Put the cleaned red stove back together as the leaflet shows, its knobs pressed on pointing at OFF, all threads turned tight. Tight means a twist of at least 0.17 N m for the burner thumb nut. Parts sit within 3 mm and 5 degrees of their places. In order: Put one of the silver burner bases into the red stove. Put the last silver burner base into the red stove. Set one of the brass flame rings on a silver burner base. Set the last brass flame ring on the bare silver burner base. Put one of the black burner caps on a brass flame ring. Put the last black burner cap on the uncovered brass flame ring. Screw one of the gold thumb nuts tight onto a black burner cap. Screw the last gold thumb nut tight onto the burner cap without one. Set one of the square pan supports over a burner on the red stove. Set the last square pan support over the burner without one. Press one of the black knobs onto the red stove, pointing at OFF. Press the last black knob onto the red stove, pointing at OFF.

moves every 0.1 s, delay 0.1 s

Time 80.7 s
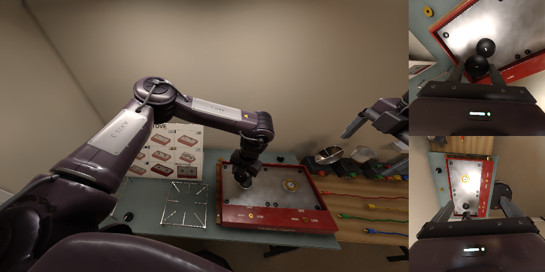C545 R605570309500600500509500400110e602494231 L543637329501600500580499439057e473543327

B512455509
B514449510
B515446511
B516444511
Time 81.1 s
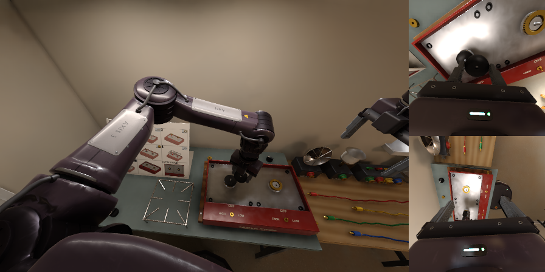C545 R605570309500600500509500400110e599494231 L542637329500600500580500439057e469543327

B516444511
B515446511
B514450511
B513454510
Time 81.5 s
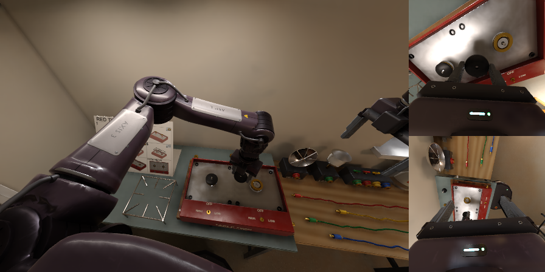C545 R605571309499600500509500400110e598494231 L541637329500600500580500440057e469543328

B511460508
B509468506
L497499499 B506478505
B503488503
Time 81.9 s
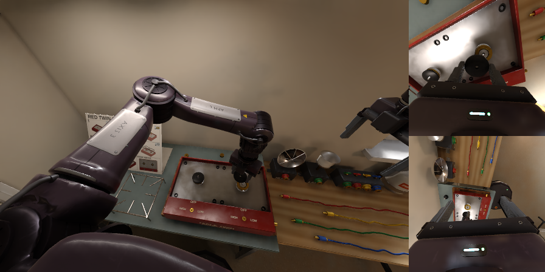C545 R604571309499600500509500400110e600494232 L541637329500600500580500440057e470543327

hold
hold
hold
hold
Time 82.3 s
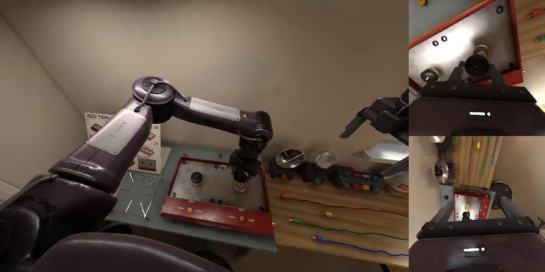C545 R604570309500600500509500400110e602494231 L541637329500600500580500440057e471543327

hold
hold
hold
hold
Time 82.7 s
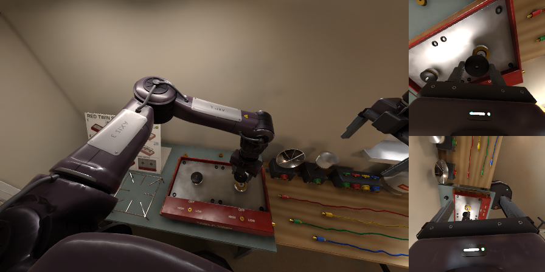C545 R605571309499600500509500400110e601494231 L541637329500600500580500439057e471543327

hold
R498499499 L502508498500501500500
L507517497500502500500
L507521497
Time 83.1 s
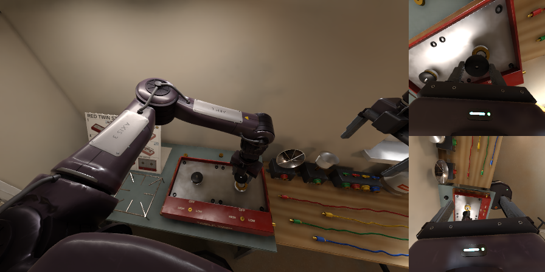C545 R605570309500600500509500400110e602494231 L542639329500600500579500439057e473544327

L504520499501501499500
L501512499
hold
L498499499500500500500
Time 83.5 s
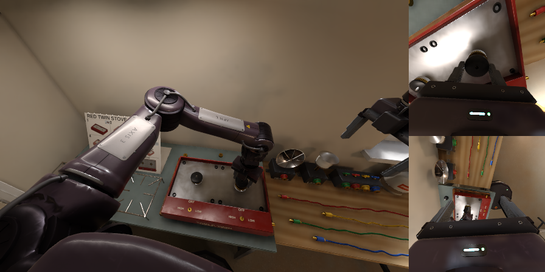C545 R605571309500600500509500400110e601494231 L544647328500600500578500438057e476549326

hold
hold
L499500499
L499502499
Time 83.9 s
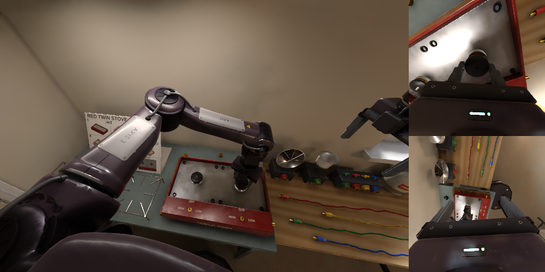C545 R605570309500600500509500400110e602494231 L545647328500600500578500438057e476549326

L499503500
L498504500
L498504499
L499505499
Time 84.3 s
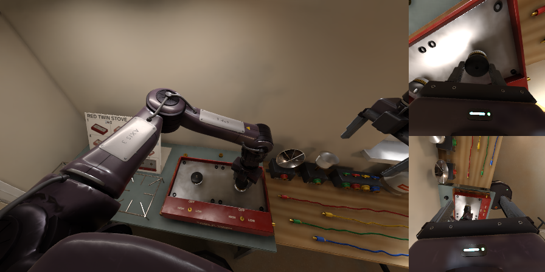C545 R605570309500600500509500400110e602494231 L545649328500600500578500438057e476550326

L499505499
L498505499
L498504500
L499504500
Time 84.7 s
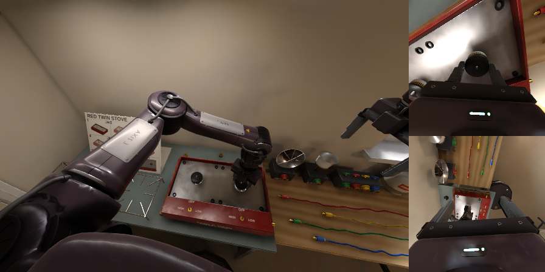C545 R605570309500600500509500400110e601494231 L545651328500600500578500438057e477551326

L499503499
hold
hold
L499500499500500500511
hold
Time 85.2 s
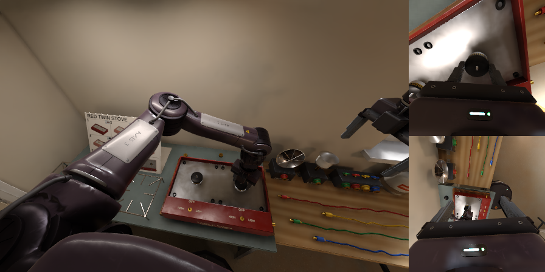C545 R605570309500600500509500400110e602494231 L545652328500600500578500438057e477552326

hold
hold
hold
hold
L498490500
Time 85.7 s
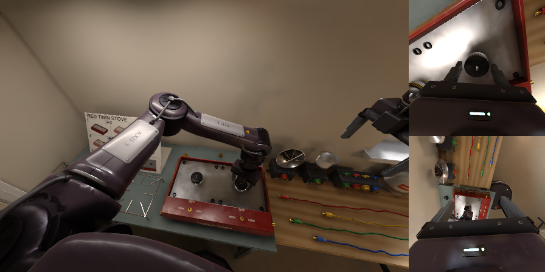C545 R605570309500600500509500400110e601494231 L545653328500600500578500438068e477552326

L498480501500500500471e498488501
L496476509500498499500e495486501
L492478519501495499500e492489502
L487487535501492499500e489492503
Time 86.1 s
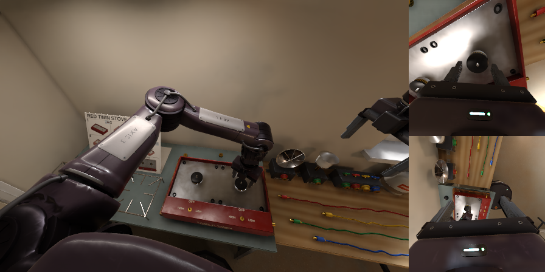C545 R605570309500600500509500400110e601494231 L545647329500600500578500438068e475548326

L483495549502488499500
L480500557503484498500
L480501559504482498500
L480508559504482498500
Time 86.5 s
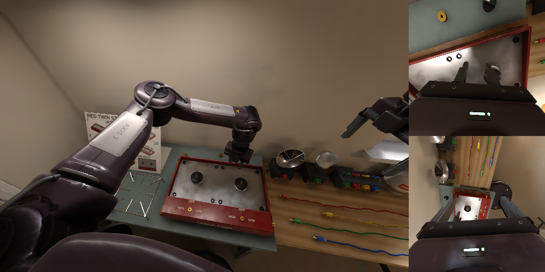C545 R605570309500600500509500400110e601494231 L538642350502600503589500454039e470546328

L481516556504482499500
L483525550504485499500
L486529542504489499500
L490525527503493500500
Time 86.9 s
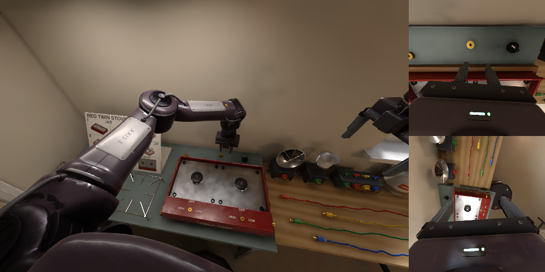C545 R605570308500600500509500400110e602494231 L530649375502600509598500478039e471553328

L495518513502497500500
L498509504
hold
hold
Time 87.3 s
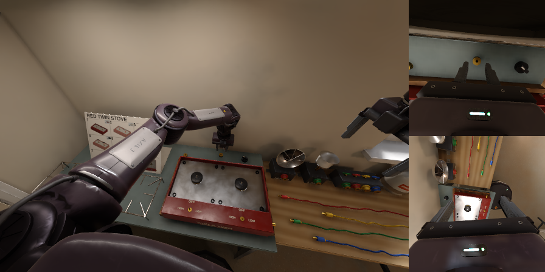C545 R605570308500600500509500400110e601494231 L527658383502599512599500485039e477560325

hold
hold
hold
L498500497
